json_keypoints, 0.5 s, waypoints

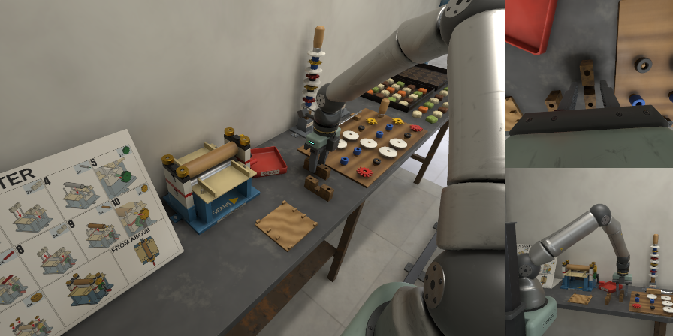R 465 -359 32, 0 0 -100, 0 -100 0, 40. Base. Camera 111 284 569, 55 -56 -62, -70 -72 2
{"arm": {"points": [465.2, -359.2, 151.8, 464.8, -329.0, 31.9, 464.8, -388.7, 31.7]}, "base": [0.0, 0.0, 0.000]}

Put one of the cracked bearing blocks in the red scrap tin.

{"arm": {"points": [464.5, -359.3, 141.3, 464.2, -329.2, 21.3, 464.3, -388.9, 21.2]}, "base": [0.0, 0.1, 0.000]}
